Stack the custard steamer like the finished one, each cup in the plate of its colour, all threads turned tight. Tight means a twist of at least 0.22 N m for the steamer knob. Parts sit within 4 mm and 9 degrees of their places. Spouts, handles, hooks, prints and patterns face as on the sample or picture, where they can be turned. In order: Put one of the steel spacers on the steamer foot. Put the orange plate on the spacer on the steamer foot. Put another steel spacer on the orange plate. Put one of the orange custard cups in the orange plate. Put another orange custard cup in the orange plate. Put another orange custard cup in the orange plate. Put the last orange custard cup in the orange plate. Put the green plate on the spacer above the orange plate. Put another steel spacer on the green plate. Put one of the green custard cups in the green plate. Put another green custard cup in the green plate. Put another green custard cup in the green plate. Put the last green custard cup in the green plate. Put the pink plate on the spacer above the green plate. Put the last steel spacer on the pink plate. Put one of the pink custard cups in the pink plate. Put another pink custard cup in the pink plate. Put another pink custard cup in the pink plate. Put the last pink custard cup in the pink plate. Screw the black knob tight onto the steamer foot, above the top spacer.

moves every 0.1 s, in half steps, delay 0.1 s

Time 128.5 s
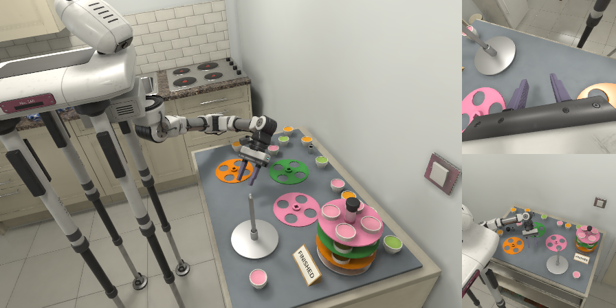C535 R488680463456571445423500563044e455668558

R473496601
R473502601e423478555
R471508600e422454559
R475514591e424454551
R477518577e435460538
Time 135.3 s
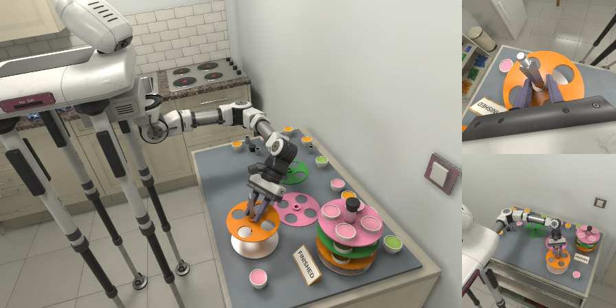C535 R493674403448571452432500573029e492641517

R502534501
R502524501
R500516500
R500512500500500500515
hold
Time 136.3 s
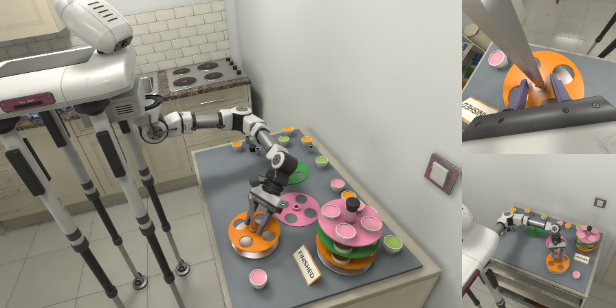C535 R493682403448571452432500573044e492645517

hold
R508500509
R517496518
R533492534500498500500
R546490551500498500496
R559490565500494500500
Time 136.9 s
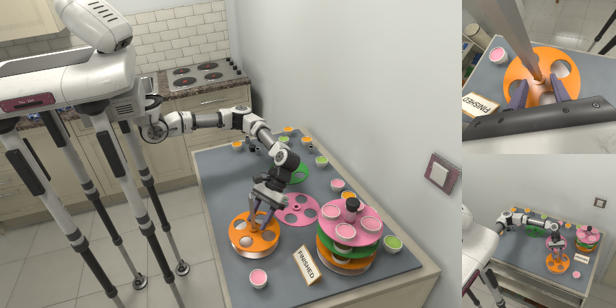C535 R497681407449571451431500572044e491644519

R564490576503488499500e484486548
R564492580503484497500e480482554
R564496582503478497500
R561498585505474497500
R555502588506470496500
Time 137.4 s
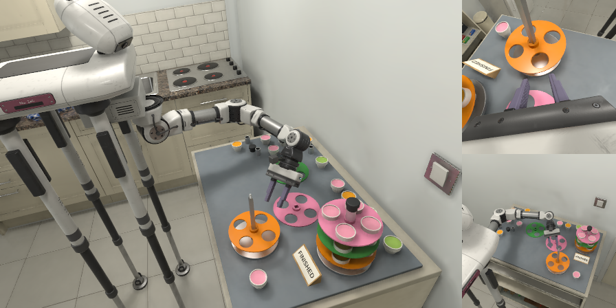C535 R514679427456572446422500563040e486641532

R553504589506468496500
R550504592505470497500
R550504592507470498500
R550502592507470498500
R550496590505470497500
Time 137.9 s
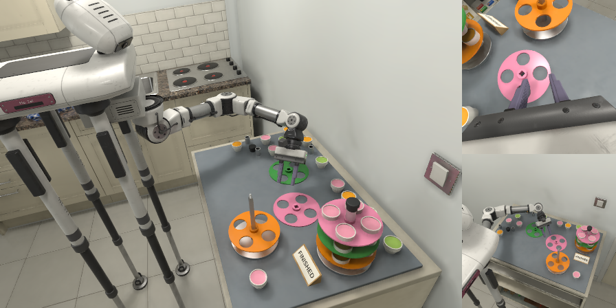C535 R529680452475576440408500538040e476639548

R550492590505470497500
R553492589507468498500
R555492588507468498500
R557494588506470500500
R557500588506470500500
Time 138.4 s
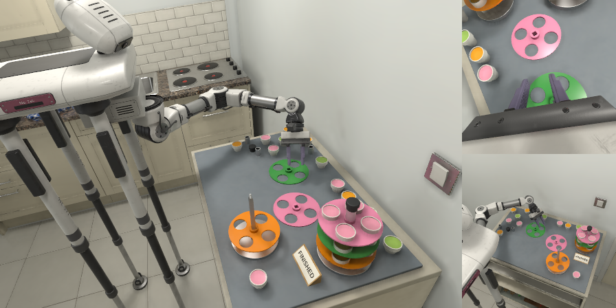C535 R545678479496580440400500507040e467635558

R557506588506470500500
R555510588506472500500
R554514587506476500500
R552518586504480499500
R544518578504486499500
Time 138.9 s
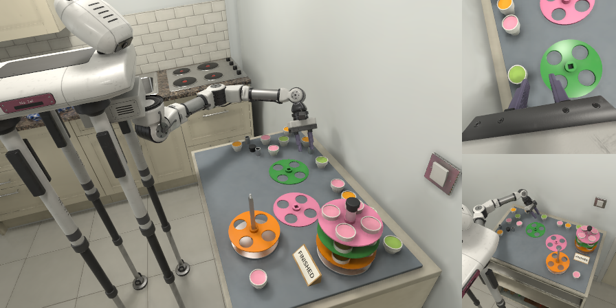C535 R559679501509583445401500483040e466634559

R538518565
R527514545
R516508528500498500500
R506504513
hold
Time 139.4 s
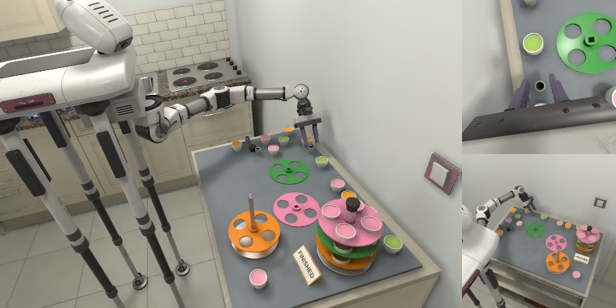C535 R568683516513583446403500477040e470635556

hold
hold
R502514501
R502528501
R501536498
R501532498
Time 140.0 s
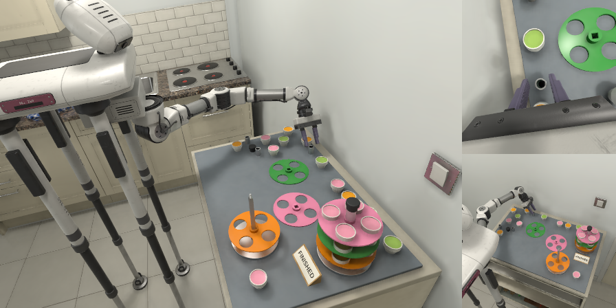C535 R568686517513583446403500476040e470637555

R500524500
R500518500500500500460
R500514500
R501510498
hold
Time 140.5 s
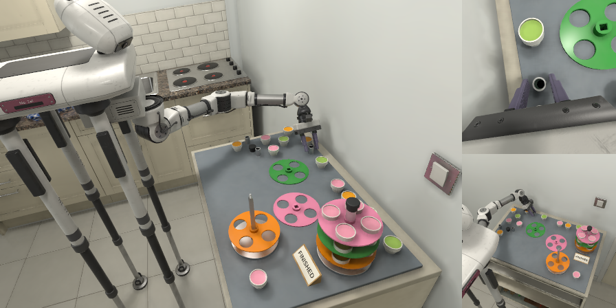C535 R568693517513583446403500476040e470640555

hold
hold
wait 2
R500486500
R498470499
R494444492
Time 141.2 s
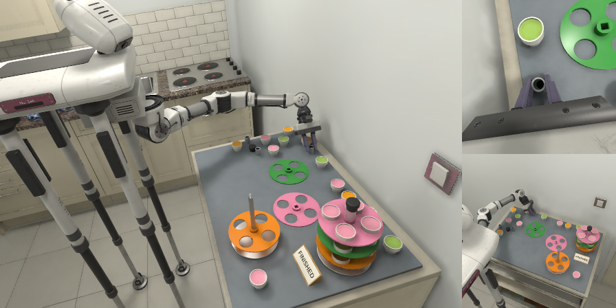C535 R568692517513583446403500476024e470640555

R487426481e487456515
R477418467500498500500
R467422451500496500500
R459434434500494500500
R452446423500492500500
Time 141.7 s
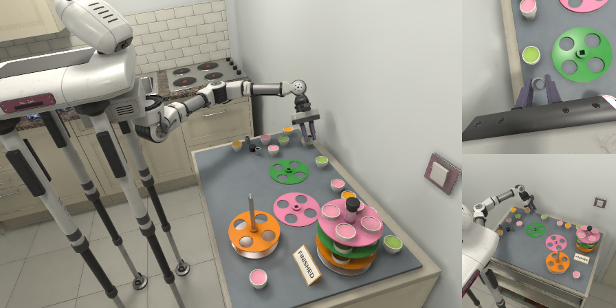C535 R562672508515584447403501474024e465627560

R448456416498490499500
R445464412497488501500
R445470412499488502500
R445472412500486500500
R445470412498486499500
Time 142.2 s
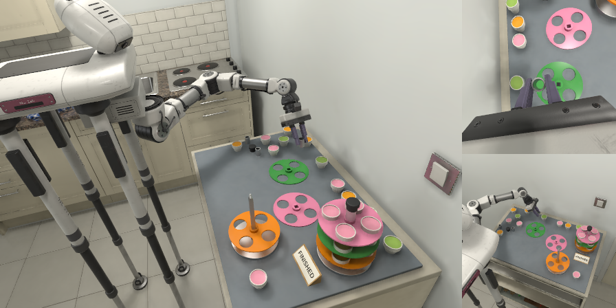C535 R547662484520584450407501464024e459616564

R445468412498486499500
R446466413500486500500
R448464414499486502500e502428473
R448460414499486502500e511450472
R448460416500486500500e519472473
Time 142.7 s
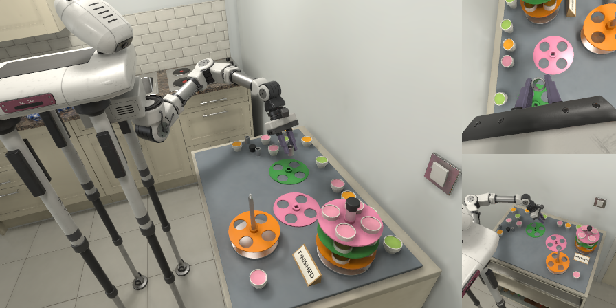C535 R532653460527584453413500451024e460601558

R446460415500486500500e531492470
R446460413500486500500e539500464
R446464413498486499500e546506456
R448468414498486499500e547496446
R446472413499486502500e553498435
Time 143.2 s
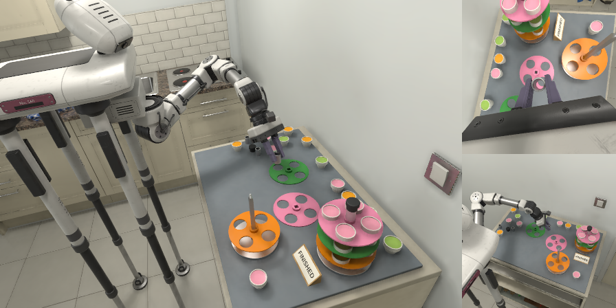C535 R519643439533584456419501441024e468600550

R443476410499488502500e558506424
R441484409500490500500e555500417
R443490410500490500500e550498411
R447498417e545508414
R454504428498496499500e531500424
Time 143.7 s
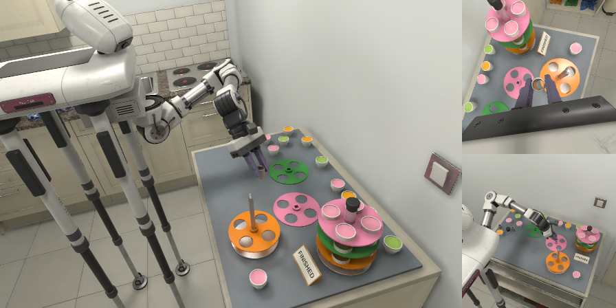C535 R501638412537584460427500432024e485600524

R468506450
R478504470
R490502486
hold
hold
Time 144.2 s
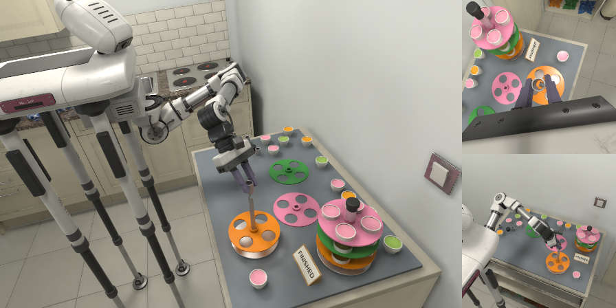C535 R495639402538583460428500431024e487598516

hold
R502512501
R502522501502500501500
R502526501
R500526500
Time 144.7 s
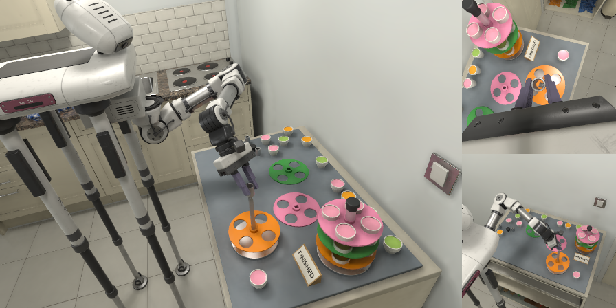C535 R495643403538584461428500431024e488600515

R499528502
R499530502
R502538501
R500550500
R500564500
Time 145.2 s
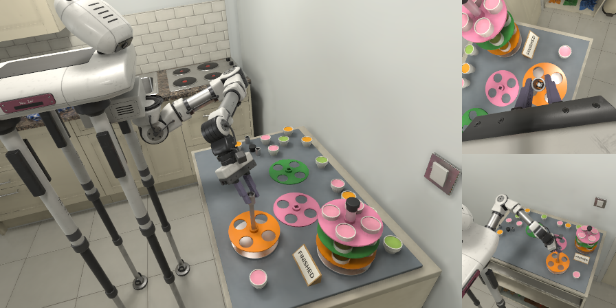C535 R495653403538584461428500431024e489604516

R500576500
R502578501
R502574501
R500560500
R500546500
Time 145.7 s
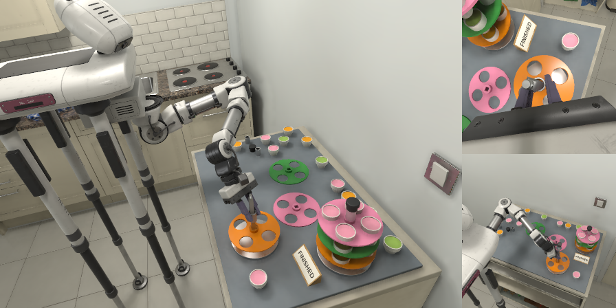C535 R496671403538584460428500431024e491612515

R500532500
R502522501
R502514501
R502510501500498500516
R502508501
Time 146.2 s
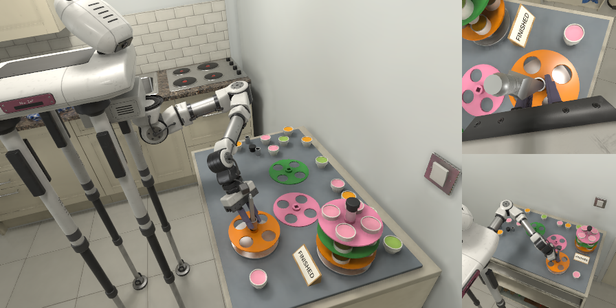C535 R496678403538584460428500431024e492617514

R500504500500500500500
hold
hold
R500498500
hold
hold
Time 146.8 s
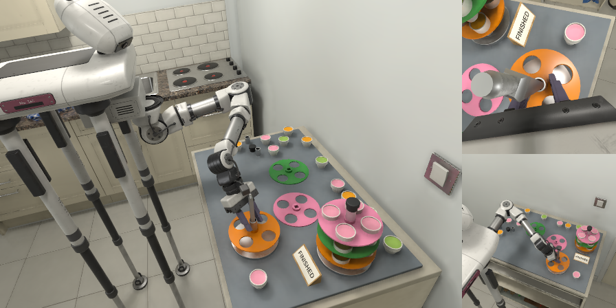C535 R496679403538584461428500431040e493617514

hold
R491496510
R482492522
R476486541
R475480557501500503523
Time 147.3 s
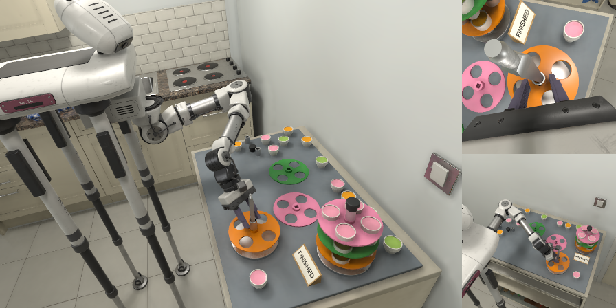C535 R493677408538584461428500431040e491616518

R488476576503500503500
R506474586505500504500
R525476590508500509500
R542478590511500510500
R554480587511500510500
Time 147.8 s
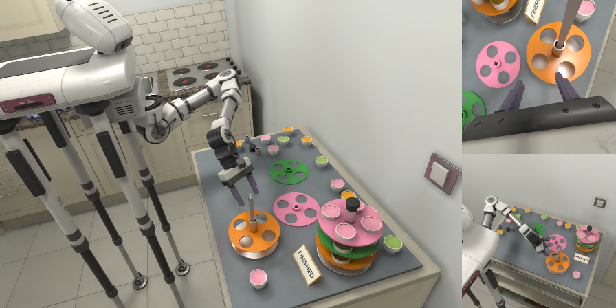C535 R495671428534587465428500431063e482612537

R557484584511500510500
R561488583511500510500
R564490582511500510500
R566492581511500512500
R566494583511500510500
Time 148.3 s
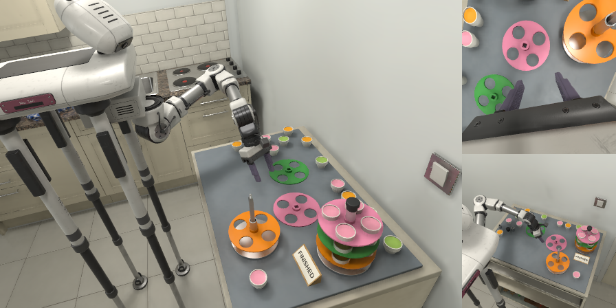C535 R511667451525593474428500431063e470610552

R564496582511500510500
R564498582511500510500
R561502583511500510500
R561506585510500508500
R558506586507500504500
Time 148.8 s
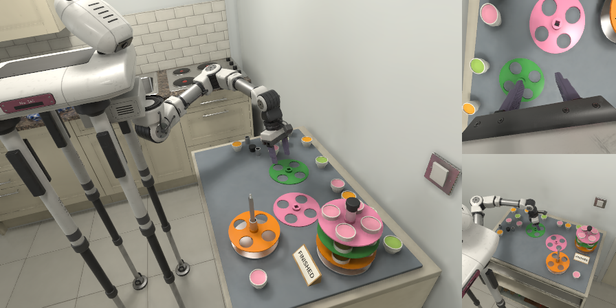C535 R530667476515598484427500431063e465611557

R555508588505500504500
R553512589
R553514589
R551516588
R550520590
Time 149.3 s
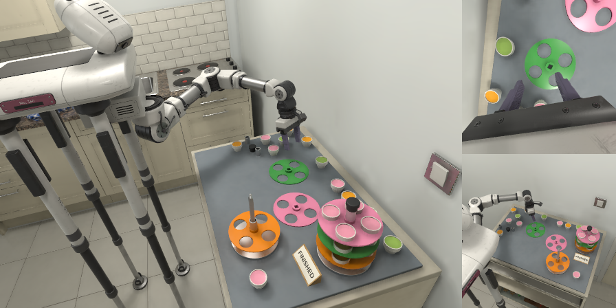C535 R544669498513598486427500431063e463615560

R549522590
R549524588
R550528586
R548534583
R547538574
